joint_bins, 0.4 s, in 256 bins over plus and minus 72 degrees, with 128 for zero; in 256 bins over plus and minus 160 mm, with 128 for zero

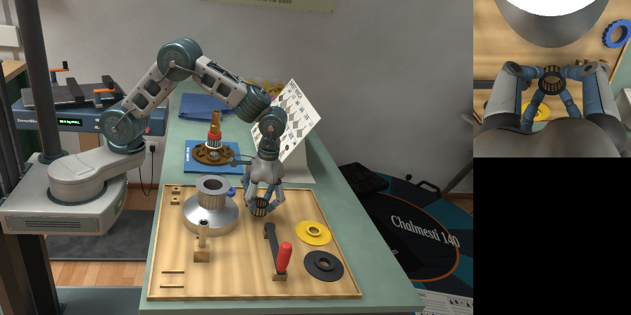R joints -44 63 30 92 0 57 -64, 583 -18 916, 0 0 -100, 70 71 0, 48, tips 0 -33 157, 33 0 158, 0 34 157, -34 0 157. Torso joints 581. Base. Camera 374 -851 1550, 13 86 -50, 99 -9 10

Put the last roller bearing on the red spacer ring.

119 125 112 131 128 141 140 54 128 128 128 128 128 128 128 128 128 128 128 128 128 128 128 128
